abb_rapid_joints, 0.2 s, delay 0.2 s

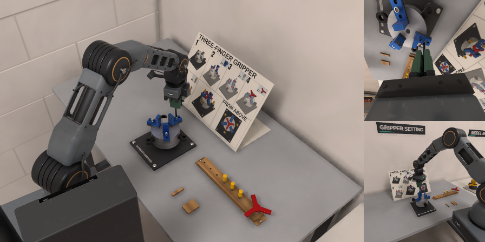R joints 64 39 89 0 52 -105, 283 -462 184, 0 0 -100, 66 -76 0, 4. Torso joints 565. Base. Camera -637 24 1162, 61 -34 -72, -49 -87 -1
MoveAbsJ [64.2,38.9,88.9,0.0,52.2,-105.1], vmax, fine, tool0;
g_MoveTo 4.4;
Set_torso [564.5];
Set_base [0.0,0.0,0.0];

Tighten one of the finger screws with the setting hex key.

MoveAbsJ [64.3,38.9,88.8,0.2,52.4,-105.0], vmax, fine, tool0;
g_MoveTo 0.0;
Set_base [-0.1,0.0,0.0];
